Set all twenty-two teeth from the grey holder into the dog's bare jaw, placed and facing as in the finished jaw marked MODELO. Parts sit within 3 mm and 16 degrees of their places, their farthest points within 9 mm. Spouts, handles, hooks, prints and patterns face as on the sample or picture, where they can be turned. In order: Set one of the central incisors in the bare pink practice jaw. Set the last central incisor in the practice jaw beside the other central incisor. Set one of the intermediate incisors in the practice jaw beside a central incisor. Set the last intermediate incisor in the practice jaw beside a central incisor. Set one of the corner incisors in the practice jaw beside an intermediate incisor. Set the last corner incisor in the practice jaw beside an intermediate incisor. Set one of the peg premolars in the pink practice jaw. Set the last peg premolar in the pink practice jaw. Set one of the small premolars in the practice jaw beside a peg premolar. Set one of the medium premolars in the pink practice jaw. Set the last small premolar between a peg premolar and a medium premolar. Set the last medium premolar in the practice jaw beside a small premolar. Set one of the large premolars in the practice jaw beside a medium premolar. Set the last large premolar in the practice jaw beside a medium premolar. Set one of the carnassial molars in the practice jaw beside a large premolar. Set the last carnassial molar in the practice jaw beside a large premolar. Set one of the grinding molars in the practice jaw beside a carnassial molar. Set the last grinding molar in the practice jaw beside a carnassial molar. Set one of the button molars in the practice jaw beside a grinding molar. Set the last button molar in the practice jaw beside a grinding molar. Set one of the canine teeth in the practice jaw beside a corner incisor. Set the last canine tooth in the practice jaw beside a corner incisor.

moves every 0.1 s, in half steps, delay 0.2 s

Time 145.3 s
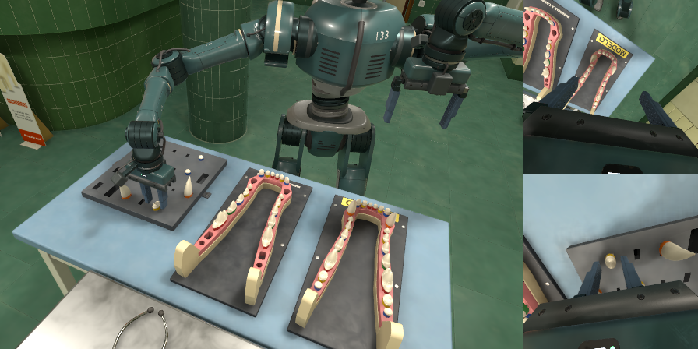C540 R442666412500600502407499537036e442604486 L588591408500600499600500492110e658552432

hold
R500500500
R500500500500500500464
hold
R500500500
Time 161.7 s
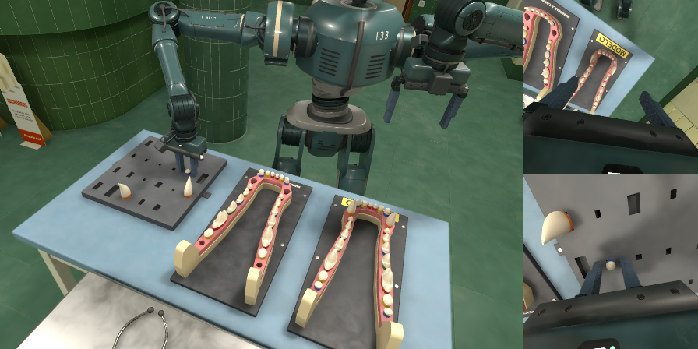C540 R456668448499600501407498536033e436579512 L588591408500600499600500492110e658552432

hold
hold
hold
hold
R500498500
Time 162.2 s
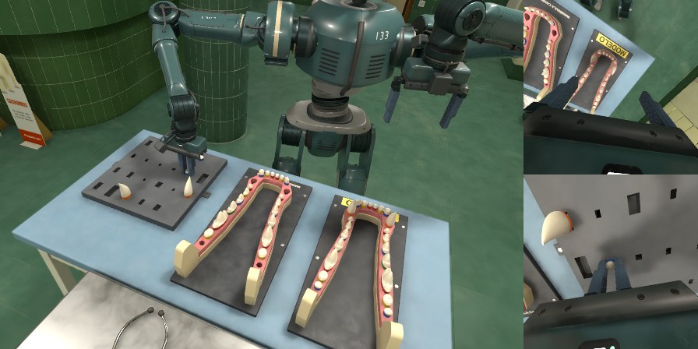C540 R456668448499600501407498537014e436579512 L588591408500600499600500492110e658552432

R498488499
R500472497
R501446496
R505426488
R509422468500502500500
R516430442500504500500
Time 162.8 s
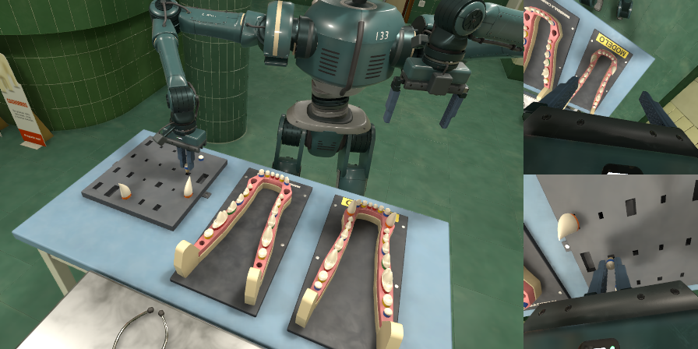C540 R456657447499600501407498537014e437576514 L588591408500600499600500492110e658552432

R522446421501506498500
R527462409501506498500
R528478402500506500500
R529488400499506502500
R530498399499506502500
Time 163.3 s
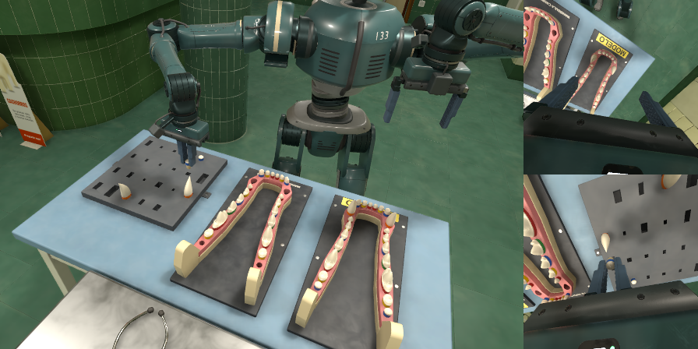C540 R462644426499600502409499541014e437592497 L588591408500600499600500492110e658552432

R529504400499506502500
R529510400500504500500
R528514402499504502500
R528520399497506500500
R526526403497506500500
